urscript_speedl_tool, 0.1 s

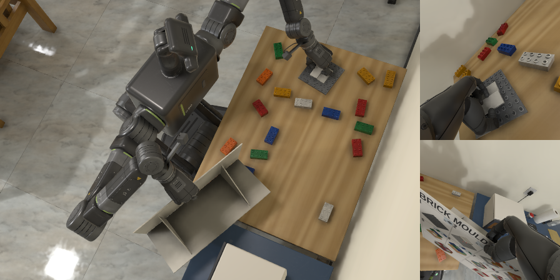R -281 1460 374, -5 99 16, 68 15 -72, 0, tips 14 38 124, 22 50 124, 6 49 124, -10 43 56, -22 41 51. L 153 1793 908, 0 100 0, -80 0 60, 16, tips 17 -25 106, 17 -68 107, 7 -45 65, -10 -42 58, -21 -41 52. Base. Camera 1801, -14 93 34, 99 15 0

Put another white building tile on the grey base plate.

speedl(in_tool([0.000, 0.000, 0.000, 0.00, 0.00, 0.00]), a=5) # right
rq_move(255) # right
set_thumb([0.000, 0.000, 0.000]) # right
set_index([0.000, 0.000, 0.000]) # right
set_middle([0.000, 0.000, 0.000]) # right
set_ring([0.000, 0.000, 0.000]) # right
set_little([0.000, 0.000, 0.000]) # right
speedl(in_tool([0.000, 0.000, -0.012, 0.00, 0.00, 0.00]), a=5) # left
rq_move(215) # left
set_thumb([0.010, 0.010, 0.010]) # left
set_index([0.000, -0.010, 0.010]) # left
set_middle([0.000, 0.000, 0.000]) # left
set_ring([0.000, 0.000, 0.000]) # left
set_little([0.000, 0.000, 0.000]) # left
set_base([0.000, 0.000, 0.00])
